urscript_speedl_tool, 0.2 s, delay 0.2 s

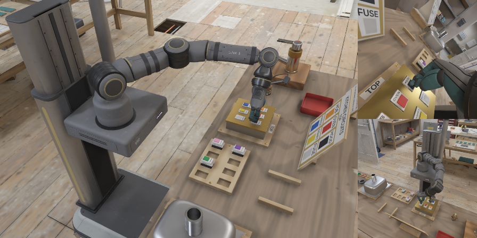R 245 714 801, 0 100 0, -46 0 -89, 0, tips 11 45 100, 17 34 102, 3 39 104. Base. Camera 787, -3 66 75, 100 4 0

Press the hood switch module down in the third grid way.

speedl(in_tool([-0.002, 0.003, 0.017, 0.00, 0.00, 0.00]), a=5)
rq_move(255)
set_thumb([-0.007, -0.035, 0.025])
set_index([0.004, 0.020, 0.009])
set_middle([-0.001, 0.015, 0.007])
set_base([0.000, 0.000, 0.00])
